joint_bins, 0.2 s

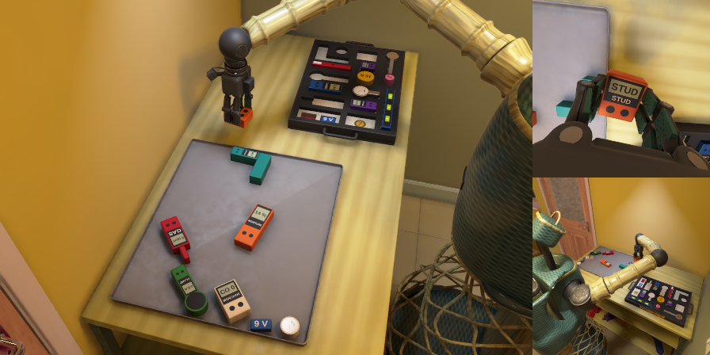R joints 108 30 65 86 107 76 54, 846 -116 924, 1 0 -100, -7 -100 0, 58. Torso joints 578. Base. Camera 326 936 1899, 26 -63 -73, -93 -38 0

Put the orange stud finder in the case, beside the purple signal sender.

133 146 124 144 124 128 122 120 128 128 128 128
